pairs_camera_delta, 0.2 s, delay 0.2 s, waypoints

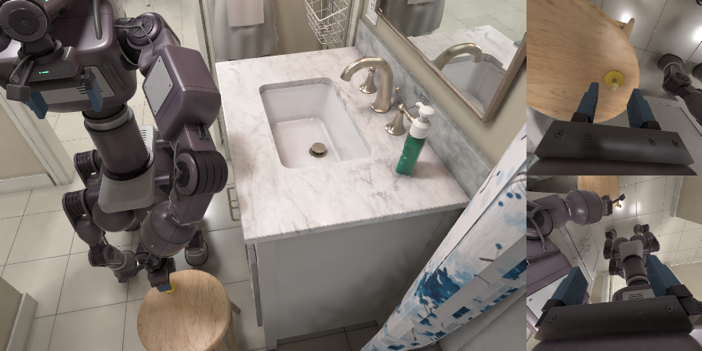R -375 -136 680, 3 68 73, -98 15 -10, 94. L -311 328 1109, 4 69 73, -22 -70 68, 47. Camera 1539, -3 -68 -73

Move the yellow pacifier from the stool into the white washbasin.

R: position x=+0 y=+0 z=+0 | L: position x=+2 y=+30 z=+32 rotation rx=-0.1 ry=+0.0 rz=+0.0 grip=-13
